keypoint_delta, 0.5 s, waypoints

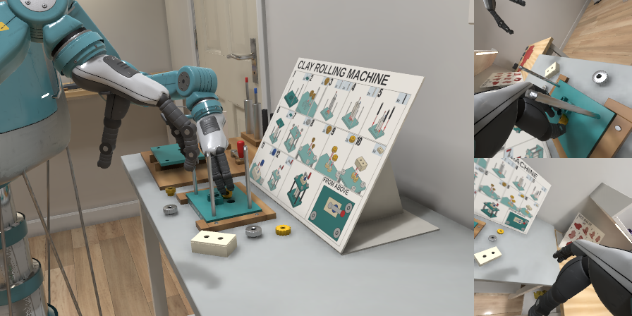R -130 182 619, 0 100 0, 98 0 -18, 96, tips 15 -12 123, 21 106 124, 4 106 125. L -52 346 965, 22 97 4, -17 0 99, 26, tips 15 -27 125, 24 -70 125, 7 -65 125. Base. Camera 393, -2 29 96, 100 8 0

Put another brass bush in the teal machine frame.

R500500500 L500470523484502504506501520t500500500i500503500m500499500 B500500500
